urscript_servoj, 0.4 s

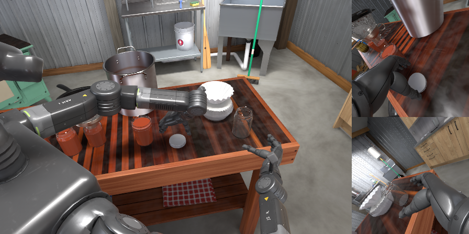R joints 33 48 -46 81 -75 -2 -145, 625 -261 86, 53 83 -19, 84 -54 0, 96, tips 15 -9 124, 21 102 125, 4 102 126, -12 103 122, -28 101 104. L joints 82 -4 -96 51 67 -113 157, 536 52 69, 12 2 -99, 20 -98 0, 92, tips 15 7 125, 21 -101 125, 4 -100 125, -12 -101 122, -28 -101 104. Torso joints 373. Camera -33 -400 736, 60 48 -64, 58 -81 -6
servoj([0.5832, 0.8408, -0.8112, 1.4058, -1.3108, -0.0270, -2.5225]) # right
rq_move(0) # right
set_thumb([0.015, -0.009, 0.124]) # right
set_index([0.021, 0.102, 0.125]) # right
set_middle([0.004, 0.102, 0.126]) # right
set_ring([-0.012, 0.103, 0.122]) # right
set_little([-0.028, 0.101, 0.104]) # right
servoj([1.4377, -0.0689, -1.6668, 0.8958, 1.1654, -1.9721, 2.7470]) # left
rq_move(10) # left
set_thumb([0.015, 0.007, 0.125]) # left
set_index([0.021, -0.101, 0.125]) # left
set_middle([0.004, -0.100, 0.125]) # left
set_ring([-0.012, -0.101, 0.122]) # left
set_little([-0.028, -0.101, 0.104]) # left
set_torso([0.373])

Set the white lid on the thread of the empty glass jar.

servoj([0.6410, 0.8365, -0.8941, 1.3869, -1.2008, -0.0698, -2.5963]) # right
set_index([0.021, 0.103, 0.126]) # right
set_ring([-0.012, 0.102, 0.122]) # right
set_little([-0.028, 0.102, 0.104]) # right
servoj([1.4215, -0.0740, -1.6744, 0.8836, 1.1583, -1.9567, 2.7476]) # left
rq_move(11) # left
set_thumb([0.015, 0.007, 0.124]) # left
set_index([0.021, -0.100, 0.125]) # left
set_middle([0.004, -0.101, 0.125]) # left
set_ring([-0.013, -0.101, 0.122]) # left
set_torso([0.375])
